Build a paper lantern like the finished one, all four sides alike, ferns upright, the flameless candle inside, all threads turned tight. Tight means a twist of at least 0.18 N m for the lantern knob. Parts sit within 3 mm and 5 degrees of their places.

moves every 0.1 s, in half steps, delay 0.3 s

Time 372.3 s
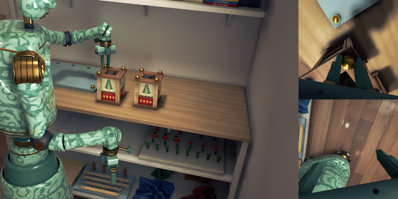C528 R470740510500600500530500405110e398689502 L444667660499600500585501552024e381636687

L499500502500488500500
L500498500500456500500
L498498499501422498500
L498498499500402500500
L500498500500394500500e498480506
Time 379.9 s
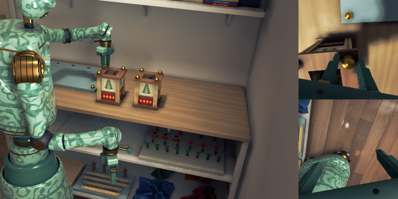C528 R470740510500600500530500405110e398689502 L444667660499600500530500595034e380629689

L498498499500392500500
L500498500500392500500
L500498500500392500500
L497498500500392500500
L498500499500392500500
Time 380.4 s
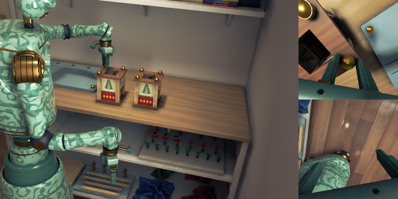C528 R470740510500600500530500405110e398689502 L444667660499600500441499581034e380625690

L500500500500392500500
L500498500500392500500
L498498499500392500500
L498498499501392498500
L500498500501392498500
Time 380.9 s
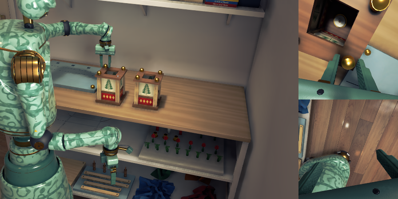C528 R470740510500600500530500405110e398689502 L444668660499600500401499490034e379620691

L500498500498392499500
L500500500498392499500
L498500499500392500500
L498498499500392500500
L498498499498392499500
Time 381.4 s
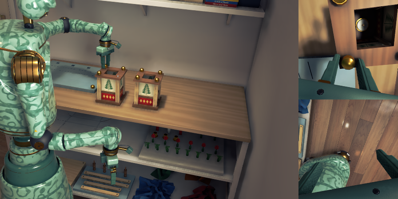C528 R470740510500600500530500405110e398689502 L444667660500600500468500405034e379615691

L500498500498390499500
L500498500500392500500
L498500499500394500500
L498500499500392500500
L500498500498396499500
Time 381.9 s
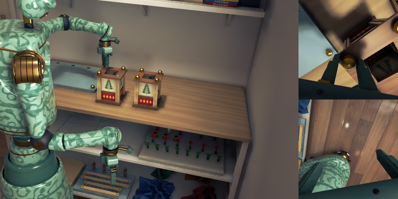C528 R470740510500600500530500405110e398689502 L444667660500600500566501425034e379611691

L500498500498408499500
L498498499500446500500
L498498499500482500500
hold
L500500500
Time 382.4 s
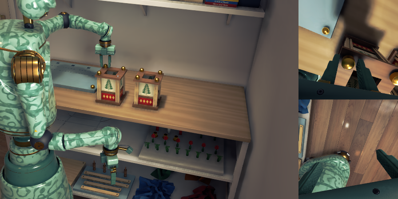C528 R470740510500600500530500405110e398689502 L444667660500600500600500508034e379608691

L500500500500502500482
hold
L500498500500510500500
L500498500500538500500
L500500500500568500500
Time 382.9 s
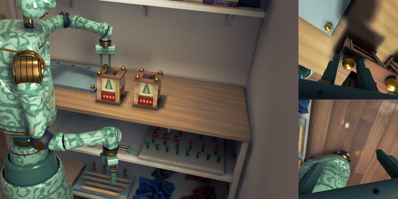C528 R470740510500600500530500405110e398689502 L444667660500600500599500511027e379608691

L500500500500590500500
L500500500500602500500
L500500500500608500500
L500500500500608500500
L500500500500608500500
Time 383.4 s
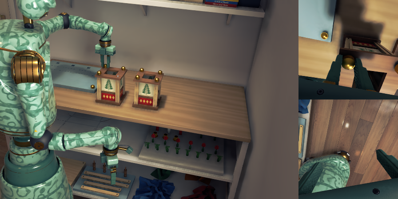C528 R470740510500600500530500405110e398689502 L444667660499600500590500456024e379611691

L500500500500610500500
L500500500501608498500
L500502500501608498500
L500502500500610500500
L500502500502608501500
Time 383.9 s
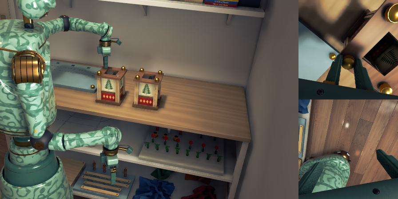C528 R470740510500600500530500405110e398689502 L444667660499600500507500400024e379614691

L500502500501608498500
L500502500500608500500
L500502500500608500500
L500502500501606498500
L500502500501596498500
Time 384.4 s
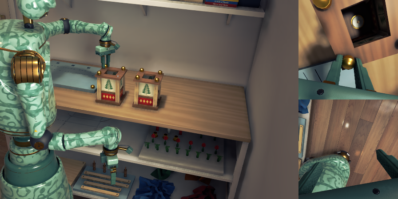C528 R470740510500600500530500405110e398689502 L444667660499600500417499444024e379618691

L500502500500582500500
L500502500500550500500
hold
hold
L498502499500502500500
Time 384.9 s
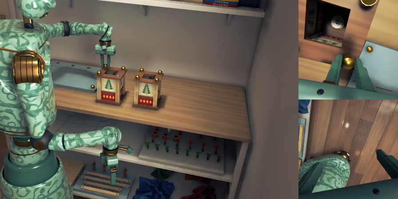C528 R470740510500600500530500405110e398689502 L444667660499600500402499522025e379621691

hold
L498502499500502500523
hold
hold
hold
L500496500
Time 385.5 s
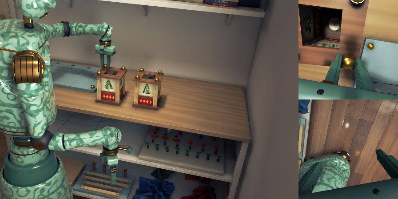C528 R470740510500600500530500405110e398689502 L444668660499600500405499530048e379622690

L500480500
L498462499500498500500
L497446498500490500500
L494440501500482500500
L488442503500474500500
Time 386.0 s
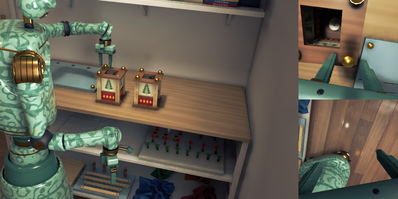C528 R470740510500600500530500405110e398689502 L444665660500600500405500530048e379621691

L476454505500470500500
L466478510500468500500
L457502511500468500500
L456520513500468500500
L456534513500468500500
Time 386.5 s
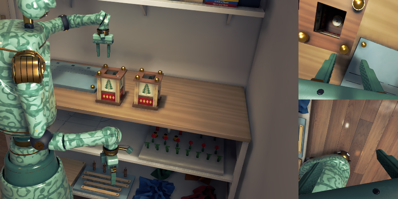C528 R470740510500600500530500405110e398689502 L440651661500600500400500509048e378612692

L462544512500466500500
L467550511500466500500
L473556507498466499500
L476562505498466499500
L481568506500466500500
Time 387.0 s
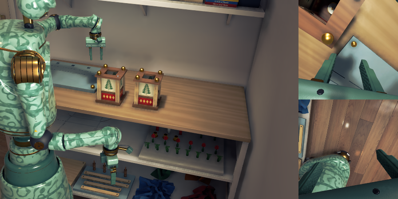C528 R470740510500600500530500405110e398689502 L428661665500600501404501473048e362614694

L486572505500466500500
L489576505500466500500
L490578503500468500500
L494574501498470499500
L497566500500472497500
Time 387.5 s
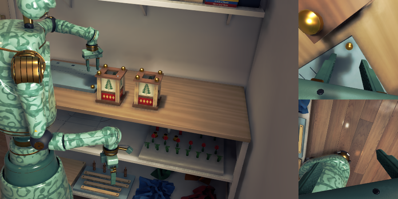C528 R470740510500600500530500405110e398689502 L423681666500600500418501443048e357618694

L498552499501480498500
L500534500500488500500
L500516500500494500500
hold
hold
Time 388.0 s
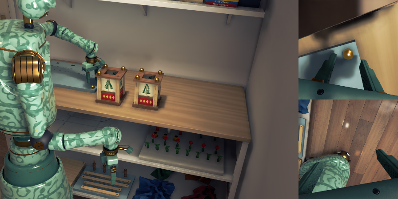C528 R470740510500600500530500405110e398689502 L422697667501600500432501426048e358622693

hold
L500502500500496500500
L499506502499490502500
L497508500499486502500
L497512500499484502500
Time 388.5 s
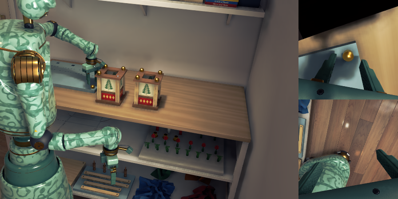C528 R470740510500600500530500405110e398689502 L423698667501600501434501425048e358623693

L500520500498488499500
L500526500498494499500
L500526500
L500522500
L498512499
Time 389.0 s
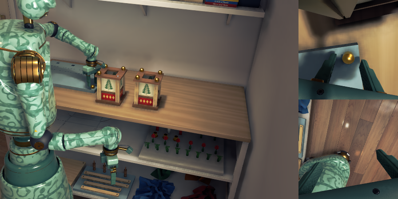C528 R470740510500600500530500405110e398689502 L422703667500600499443499418048e359624693

hold
hold
L500498500
L500498500500500500492
hold
L500500500500500500492
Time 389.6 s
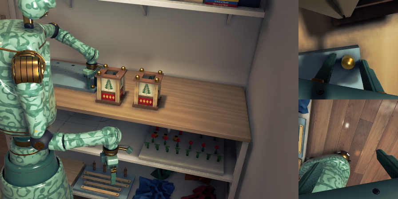C528 R470740510500600500530500405110e398689502 L422706667500600499443499418048e359625693

hold
L500500500500500500492
hold
L498498499500500500492
hold
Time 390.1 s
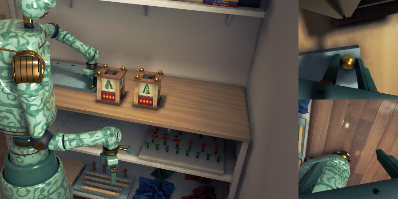C528 R470740510500600500530500405110e398689502 L422706667500600499443499418031e359626693

L500496500500498500500
L500480500500494500500
L500458500500490500500
L501436498500482500500
L501420496500472500500
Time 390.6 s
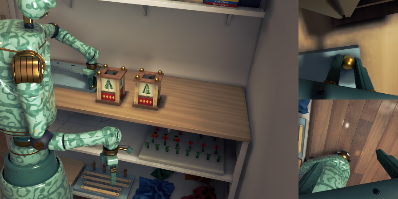C528 R470740510500600500530500405110e398689502 L422705667500600499444499417024e359625693

L505414494500466500500
L509414491500466500500
L513418489499464502500
L514424488499464502500
L516430485500466500500
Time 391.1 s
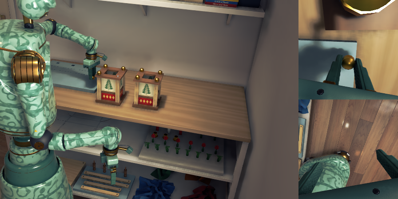C528 R470740510500600500530500405110e398689502 L423686666501600500465500406024e357618694

L520434482500464500500
L524440480500464500500
L526446477500466500500
L529450474500464500500
L532454474500464500500
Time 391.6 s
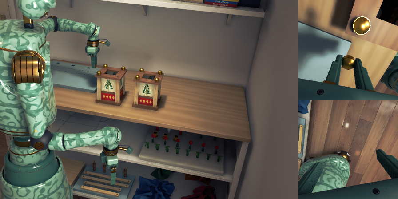C528 R470740510500600500530500405110e398689502 L428666662501600500499500400024e364615694

L533460472500464500500
L537464470498464499500
L539470467498464499500
L540474465500464500500
L544480463500464500500
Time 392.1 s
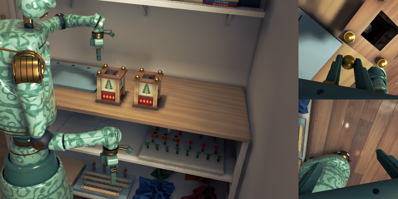C528 R470740510500600500530500405110e398689502 L437653655501600500532500405024e377609692

L547484462498466499500
L549488459498466499500
L551492458498464499500
L553498457501464498500
L552506459501466498500
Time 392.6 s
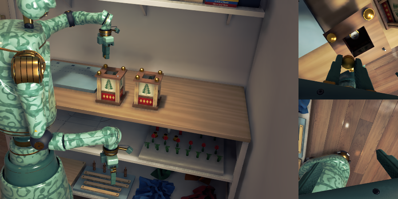C528 R470740510500600500530500405110e398689502 L450647645501600500562500422024e393603686

L545520461498466499500
L538534468498466499500
L528548478498468499500
L517554487500472497500
L506548495500478497500
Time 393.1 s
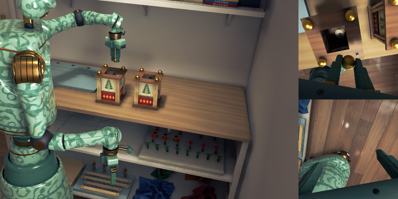C528 R470740510500600500530500405110e398689502 L463649635500600501583500444024e405601678

L501534498500486500500
L498518499500494500500
hold
hold
hold
